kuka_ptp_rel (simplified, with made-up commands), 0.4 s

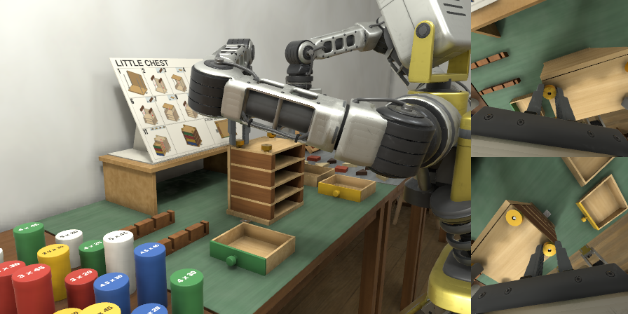R joints 136 27 -118 106 -52 77 96, 382 -89 199, 0 0 -100, -51 -86 0, 23. L joints 104 21 -84 85 102 -102 -145, 460 64 198, 1 0 -100, -51 -86 0, 23. Torso joints 335. Base. Camera -110 825 383, 59 -77 -23, -79 -61 0

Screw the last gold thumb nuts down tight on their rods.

R: PTP_REL {A1 -4.36, A2 1.79, A3 5.02, A4 0.01, A5 -3.51, A6 3.22, A7 -25.65}
R: GRIP(35.1)
L: PTP_REL {A1 1.69, A2 0.11, A3 -2.62, A4 -0.06, A5 1.57, A6 1.71, A7 27.70}
L: GRIP(35.1)
SET_torso({t1 0.8})
